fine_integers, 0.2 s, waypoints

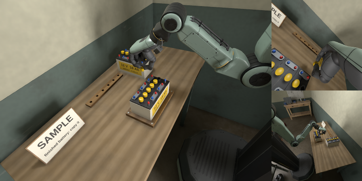R 533 100 133, 2 -8 -100, 100 4 2, 4, tips 22 38 129, 24 70 131, 8 54 76, -14 51 68. Base. Camera 239 571 539, 42 -58 -70, -85 -52 -9
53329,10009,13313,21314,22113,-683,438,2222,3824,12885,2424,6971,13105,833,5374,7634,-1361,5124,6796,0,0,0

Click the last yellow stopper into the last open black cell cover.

48270,9614,13730,21751,21812,-837,0,2249,4463,12593,2514,6338,12777,834,5364,7633,-1360,5201,6780,11,0,0
